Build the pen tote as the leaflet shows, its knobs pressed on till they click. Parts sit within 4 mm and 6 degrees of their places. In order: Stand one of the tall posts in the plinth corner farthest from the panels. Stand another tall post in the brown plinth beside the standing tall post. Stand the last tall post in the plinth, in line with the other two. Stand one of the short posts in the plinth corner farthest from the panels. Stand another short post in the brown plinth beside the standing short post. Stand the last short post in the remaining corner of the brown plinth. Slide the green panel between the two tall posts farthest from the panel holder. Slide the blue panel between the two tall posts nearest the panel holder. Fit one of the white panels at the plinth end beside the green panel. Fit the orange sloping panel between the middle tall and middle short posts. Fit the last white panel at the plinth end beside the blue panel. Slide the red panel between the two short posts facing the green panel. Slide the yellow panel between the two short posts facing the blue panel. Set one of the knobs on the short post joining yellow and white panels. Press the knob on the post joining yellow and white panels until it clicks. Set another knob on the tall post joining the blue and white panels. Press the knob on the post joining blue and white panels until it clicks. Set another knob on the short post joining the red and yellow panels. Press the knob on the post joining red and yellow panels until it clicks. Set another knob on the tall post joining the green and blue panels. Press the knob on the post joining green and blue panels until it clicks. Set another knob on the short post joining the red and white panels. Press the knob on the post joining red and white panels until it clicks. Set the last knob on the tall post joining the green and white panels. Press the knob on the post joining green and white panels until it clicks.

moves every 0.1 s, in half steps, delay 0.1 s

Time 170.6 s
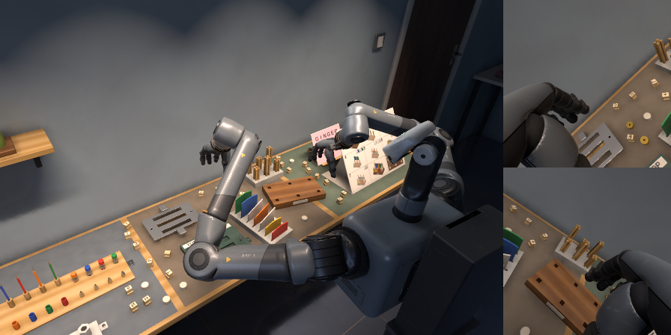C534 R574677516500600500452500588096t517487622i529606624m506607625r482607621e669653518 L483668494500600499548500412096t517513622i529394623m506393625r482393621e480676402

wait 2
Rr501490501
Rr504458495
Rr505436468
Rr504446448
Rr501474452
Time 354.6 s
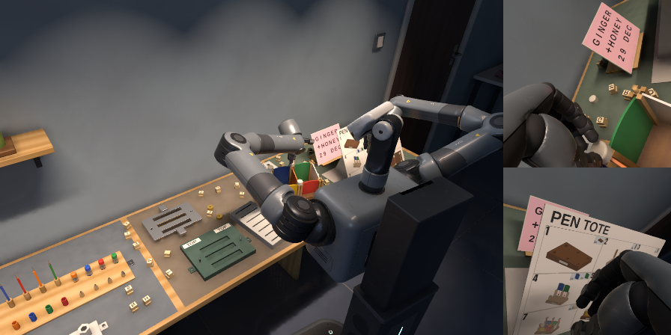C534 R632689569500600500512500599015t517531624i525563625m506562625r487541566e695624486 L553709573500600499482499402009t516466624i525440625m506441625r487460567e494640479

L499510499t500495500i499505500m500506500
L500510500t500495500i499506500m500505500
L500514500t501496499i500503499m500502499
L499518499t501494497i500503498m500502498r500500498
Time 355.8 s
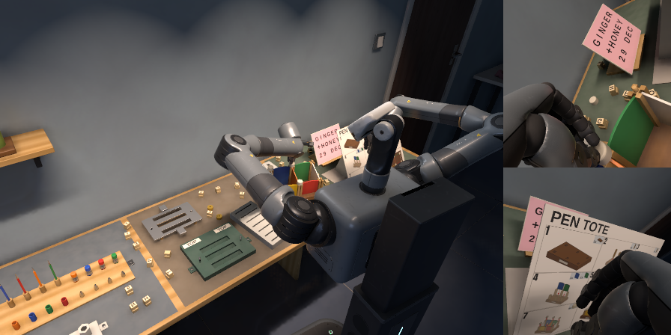C534 R632689569500600500512500599015t517531624i525563625m506562625r487541566e695623486 L553711573501600502482502402000t516461623i524444625m506449623r487460563e494642479

Lt501496499r500500499
Lt501495499m500502499
Lt501494499i500503499
L499500501t501494498i500504499r500499499
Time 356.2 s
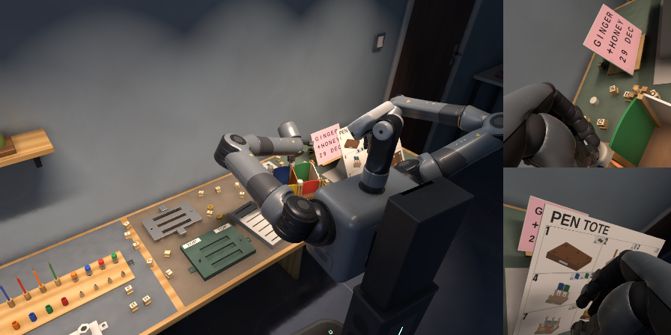C534 R632689569500600500512500599015t517531624i525563625m506562625r487541566e695623486 L553711574501600502482502402000t517458622i524446624m506449624r487460563e494642479

L500486500t501493498m500503499r500499499
L500476500r500499498
L500480500500500500500t500501500i500501500m500500501r500500497
Lt500501500m500499500r500500498
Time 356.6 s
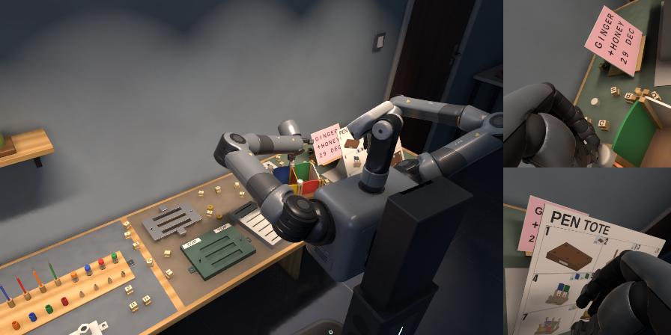C534 R632689570500600500512500599015t517531624i525563625m506562625r487541566e695623486 L553708574501600502482502402000t517457622i524446624m506449624r487459562e494640479

Lt501500500m500500499
Lt500498500m500501500r500500501
L500498494t500499500i500500499m500499500
L504490479500504500500t500508501i501492501m500491502r500501503
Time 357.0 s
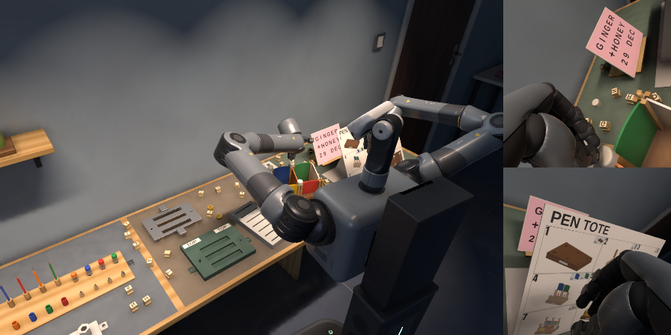C534 R632689569500600500512500599015t517531624i525563625m506562625r487541566e695623486 L553707574501600502482502402000t517459623i524446624m506449624r487459560e494640479

L510488456500508500500t500520501i502482501m500480501r500501505e482480479
L517496427500514500500t500524501i502478501m500476501r500501505
L522512402497520500500r500500504
L523526395497524500500i501491499m500491499
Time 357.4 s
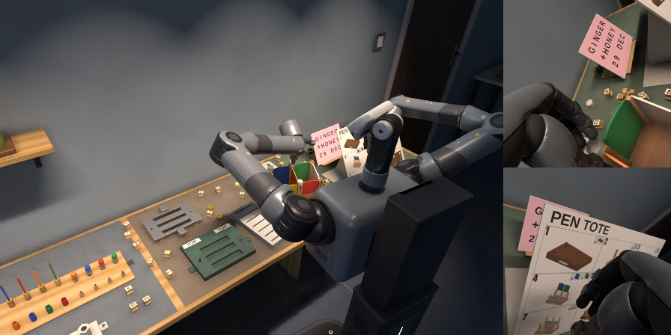C534 R632689569500600500512500599015t517531624i525563625m506562625r487541566e695623486 L556706565501600502476502403026t517474624i525431625m506432625r487460564e490637474

L523538395497524500500e463508463
L524546397497520500500e469514469
L523554401497518500500e472526474
L520570412499516501500e475544483
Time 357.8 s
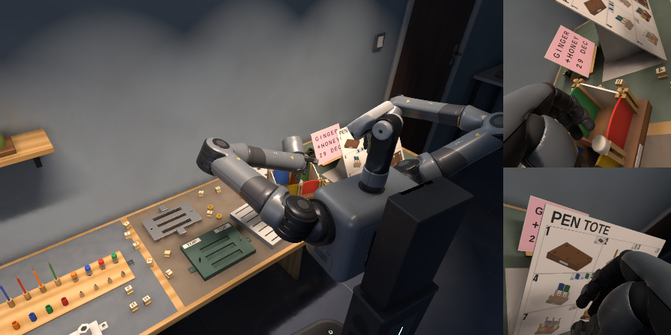C534 R632689569500600500512500599015t517531624i525563625m506562625r487541566e695623486 L561713543501600501461501408044t517483624i526423624m506423624r487459566e482639466

L516582428499514501500e480558491
L514590438497514500500e483566494
L511582452499512499500e490562496
L509566469
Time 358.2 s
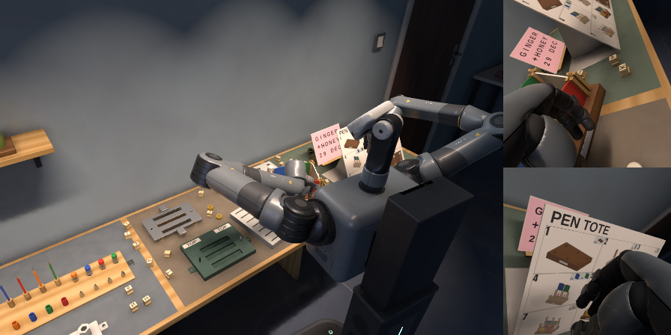C534 R632689569500600500512500599015t517531624i525563625m506562625r487541566e695623486 L565729526500600500451500413045t517484624i526422624m506423624r487459566e477651464

L503542486
hold
L500506500
hold
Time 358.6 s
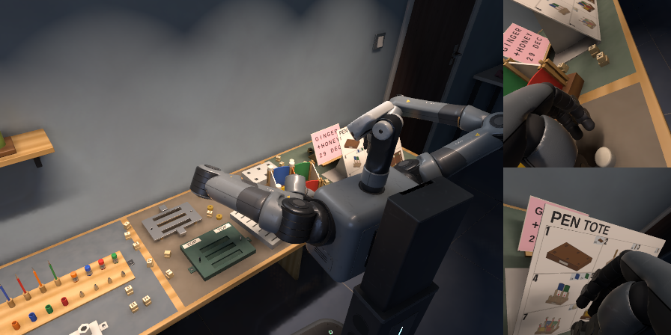C534 R632689569500600500512500599015t517531624i525563625m506562625r487541566e695623486 L566739522500600500449500414045t517484624i526422624m506423624r487459566e477659463

L500500500
L500502500t500494499i500504500m500504500
L500510500
L500520500499502501500t500494500i500505500m500504500
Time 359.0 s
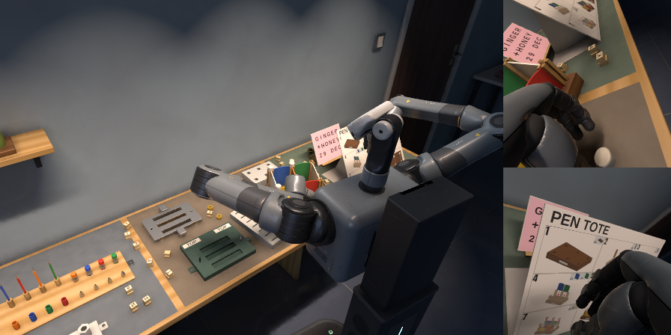C534 R632689569500600500512500599015t517531624i525563625m506562625r487541566e695623486 L566739522500600500449500414040t517481624i526424624m506425624r487459566e477659463

L500530500t500496500i500504500m500504500
L501534499i500504500m500504500
L501530499t500497500i500504500m500504500
L500520500t500497500i500504500m500504500
